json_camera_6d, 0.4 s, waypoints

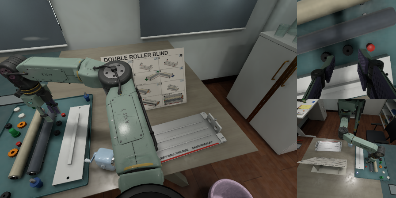R -442 70 649, 1 71 70, 7 -70 71, 40. Base. Head 2 45. Camera 1344, 0 -71 -70
{"arm": {"position": [-0.442, 0.070, 0.649], "rotation": [-0.998, -0.042, 0.051, 0.066, -0.701, 0.710], "gripper": 0.040}, "base": [0.000, 0.000, 0.000], "head": [0.031, 0.780]}

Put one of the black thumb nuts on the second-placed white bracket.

{"arm": {"position": [-0.442, 0.111, 0.694], "rotation": [-0.998, -0.048, 0.047, 0.067, -0.704, 0.707], "gripper": 0.040}, "base": [0.000, 0.000, 0.000], "head": [0.033, 0.781]}
